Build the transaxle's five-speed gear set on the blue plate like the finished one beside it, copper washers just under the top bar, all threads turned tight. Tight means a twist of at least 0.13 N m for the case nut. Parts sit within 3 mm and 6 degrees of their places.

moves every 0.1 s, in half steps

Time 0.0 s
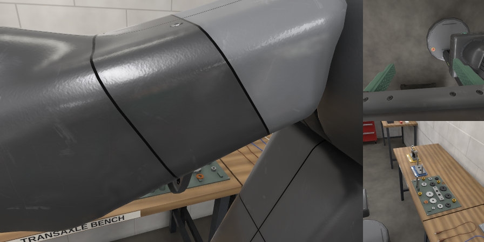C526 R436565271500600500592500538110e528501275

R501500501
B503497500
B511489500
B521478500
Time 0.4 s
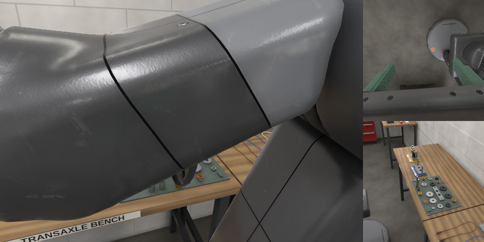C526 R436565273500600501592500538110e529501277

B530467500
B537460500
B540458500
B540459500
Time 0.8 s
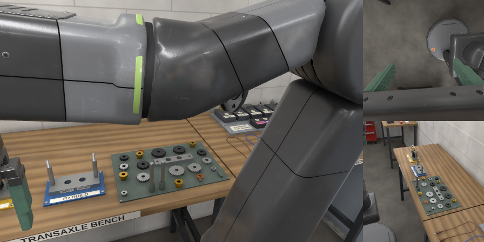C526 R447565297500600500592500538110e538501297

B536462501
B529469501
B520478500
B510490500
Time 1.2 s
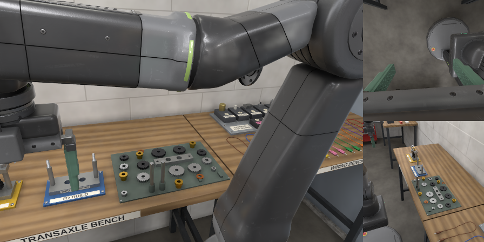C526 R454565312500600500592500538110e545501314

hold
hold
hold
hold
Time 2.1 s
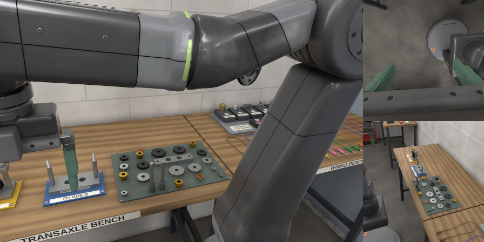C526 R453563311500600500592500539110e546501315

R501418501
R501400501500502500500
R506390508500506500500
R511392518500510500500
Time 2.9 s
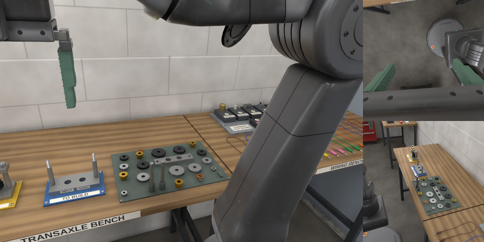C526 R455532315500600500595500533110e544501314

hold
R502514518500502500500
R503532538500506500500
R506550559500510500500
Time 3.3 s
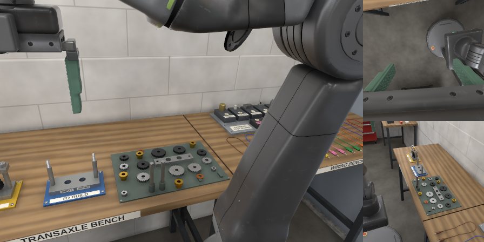C526 R456537320500600500595500530110e545501314

R508562575500510500500
R508568580500512500500
R507570582500512500460
R507570582501512501460
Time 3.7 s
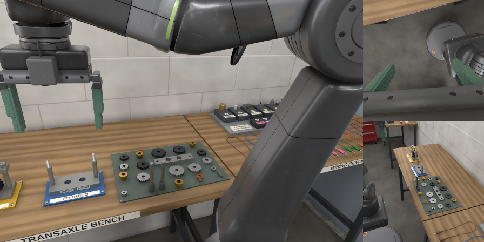C526 R457551337500600499598500522110e546501312

R507570582501512501460
R508570580501512499500
R507572579501512499460
R505574580501512501460
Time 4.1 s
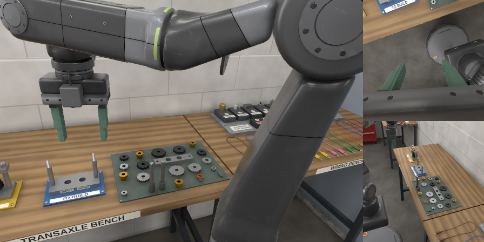C526 R458567354500600499599500513058e541500311

R507572579501512501471
R507572579501510499500
R507574579501510499500
R507576579501512501500
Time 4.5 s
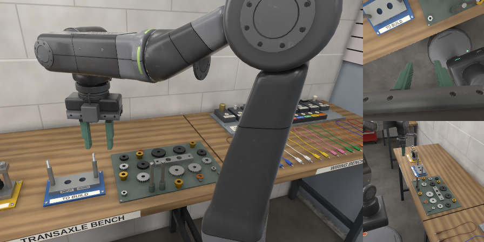C526 R460583371500600499600500504040e531500315

R506574576501512501500
R506574576503512500500
R505576575503512500500
R506578573500512500500
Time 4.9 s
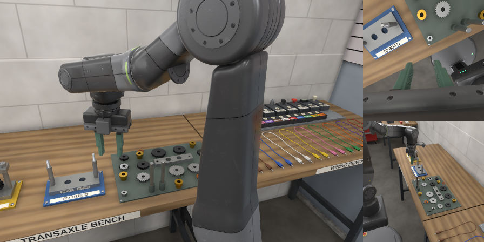C526 R461599387500600500600500495040e520502324

R508580572500510500500
R506580571503510500500
R505582566503512500500
R504584561500512500500
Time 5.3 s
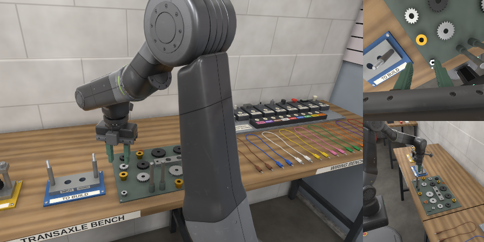C526 R462617402500600500599500487040e508507337

R505584554500510500500
R505570537501506501500
R504550520501504501500
R503524506
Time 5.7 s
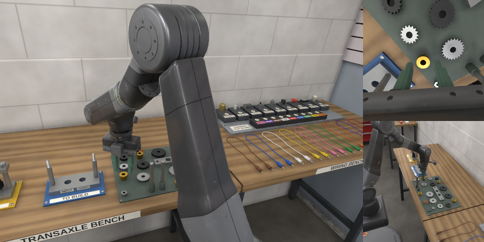C526 R463631409500600499598500482040e500513348

hold
R501498499
hold
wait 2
R503498497
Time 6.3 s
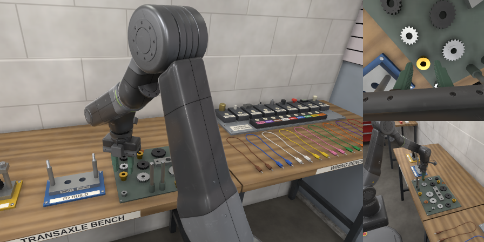C526 R463631409500600500598500483040e500513349

hold
R503498497
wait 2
R500506497
R500516497501500499500
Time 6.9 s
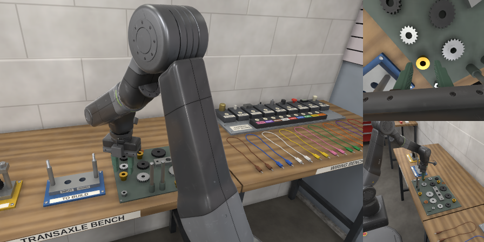C526 R463632409500600500598500483040e500513349

R500520497
R501518499
hold
hold
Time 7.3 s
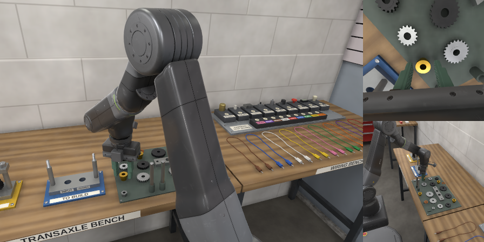C526 R462635409501600500598499483040e498514350

R500498500501500501460
hold
hold
hold
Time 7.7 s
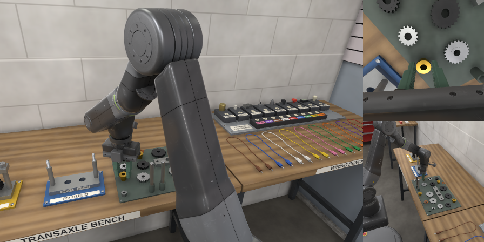C526 R462635409500600501598500483025e498514350

hold
hold
hold
hold
R501476499499502501500
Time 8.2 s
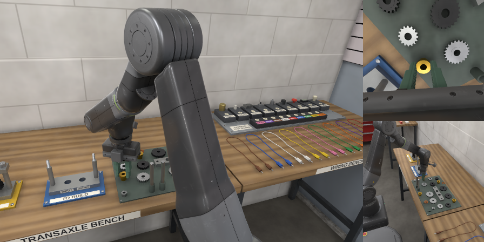C526 R462635409500600500598500482025e498514350

R501452499499504501500
R496426496500508500500
R485410492500512500500
R470404489500514500500
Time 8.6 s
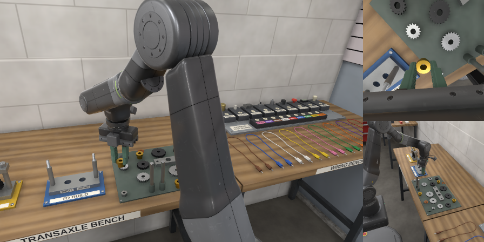C526 R460618408500600500597500475025e503510344

R455410486500516500500
R437426483500520500500
R423444478500522500500
R411468473500524500500
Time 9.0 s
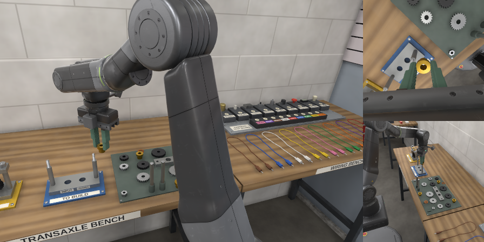C526 R445604404500600501592500461025e502509340

R407488472499524501500
R408512473499524501500
R414532476499522501500
R430550479500520500500
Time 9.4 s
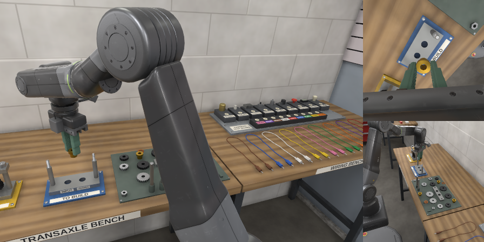C526 R426608399500600500584499446025e491514341

R451560485500516500500
R474558490501510501500
R493546496500506503500
R501524499
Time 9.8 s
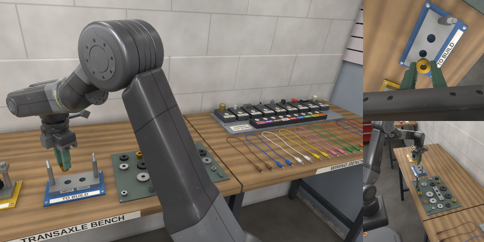C526 R420620397500600500580500440025e483519343

R503506500500502500500
hold
hold
R501506499495498493500
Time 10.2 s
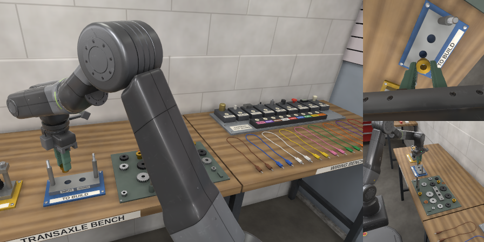C526 R420620397501600500580499439025e482519343

R501516499494498486500
R500534500492500485500
R501544501494500486500
R503538500
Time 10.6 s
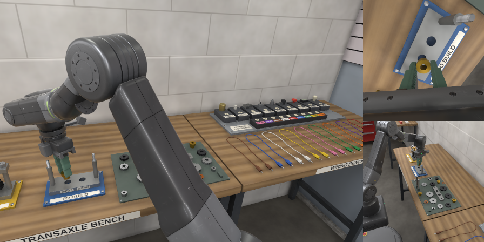C526 R420628397512599494579487440025e475525347

R501524499499500499500
R503512497
R503508500
R501504501
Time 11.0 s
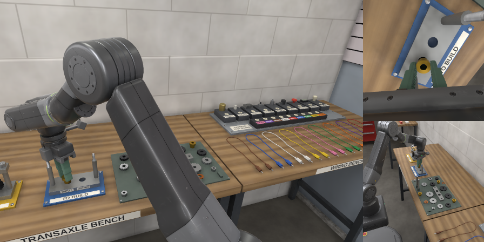C526 R420631397512599494579487440025e474527348

R501502501
R500500500
R500500500
R501500499
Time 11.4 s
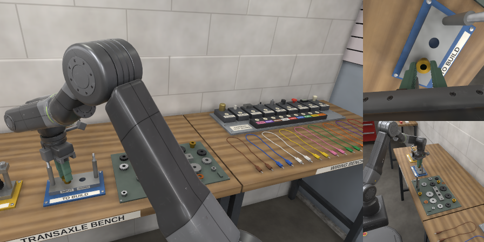C526 R419632398512599494579487440025e473528348

R501500499
R503500497503500506500
R503500497506500508500
R503498497505500507500
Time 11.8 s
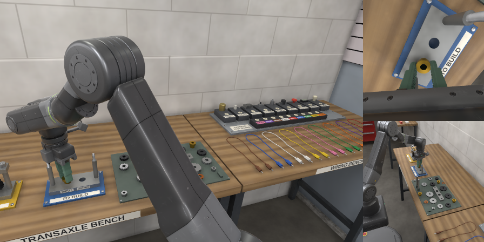C526 R420632397508600497579491440025e474526347

hold
hold
R504502498505500507500
R504506498510500512500
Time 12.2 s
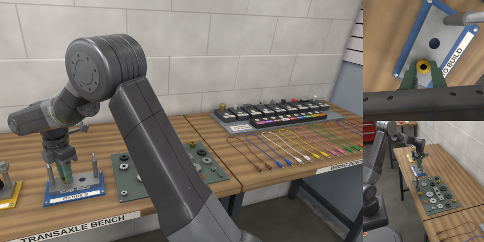C526 R420633397505600499580496440025e475525346

R504506498508500510500
R504506498503500506500
R503506500
R501502499
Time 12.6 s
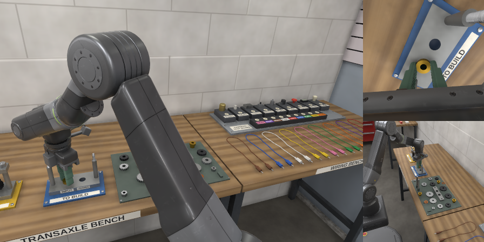C526 R420635397501600502580500440025e477524345

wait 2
R503498497500500500513
hold
R503498500
hold
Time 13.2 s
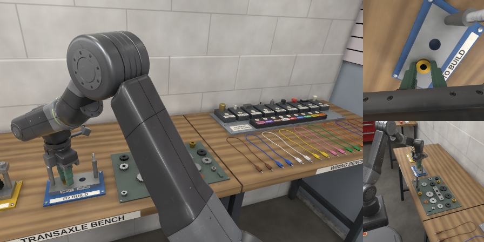C526 R420635397501600502580500440035e476524345

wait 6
R504498498
hold
hold
hold
R503472500500496500500
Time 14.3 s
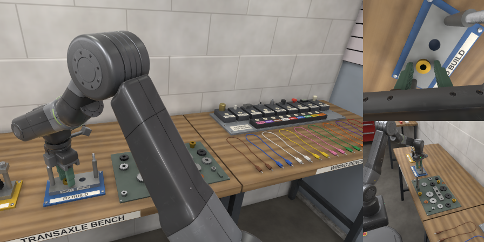C526 R420635397501600502580500440038e477524346

R504444501500492500500
R510416507501486501500
R520404513500478500500
R535404527499472501500
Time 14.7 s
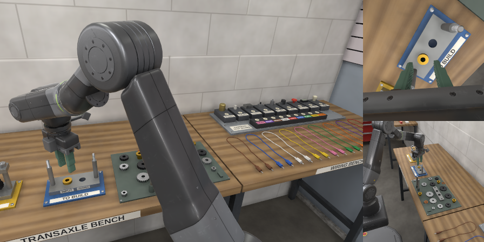C526 R422619399501600502586500449038e483519343

R549418539499470501503
R563444552500466500500
R574470562500464500500
R582494567499462499500
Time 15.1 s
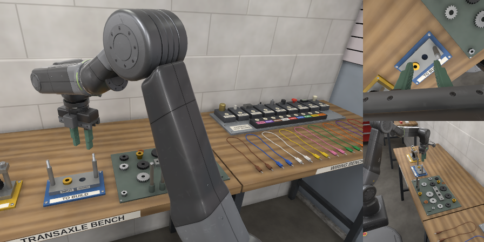C526 R434607410500600502596501471038e493514345

R585512570499460499503
R584528568500460500500
R582538567500460500500
R579548564500460500500
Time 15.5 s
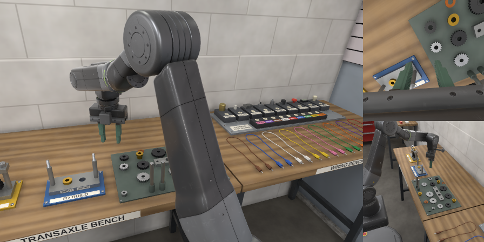C526 R452612425500600500600500501041e497515353

R576554562500462500500
R572560558500462500500
R566562552501464499500
R551556539501472499500
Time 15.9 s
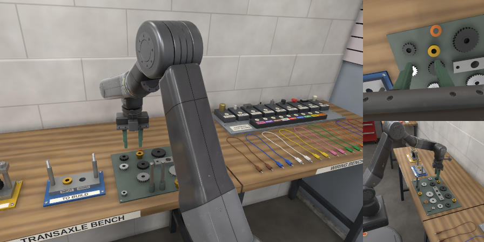C526 R467625438500600500596500529041e499520364

R532544524500482500500
R515524511500490500500
hold
hold
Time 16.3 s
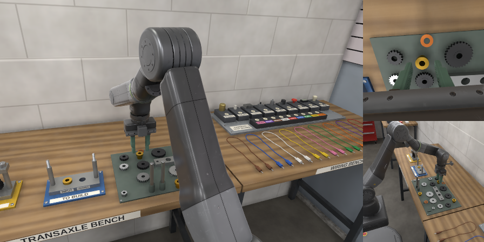C526 R472631441500600500593500537041e500523368

hold
hold
hold
R500500497
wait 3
R499506499
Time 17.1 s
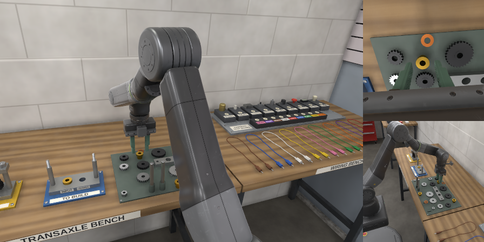C526 R471631441500600500593500537041e499523368

R497516497
R499520499
R501516499
R501508499
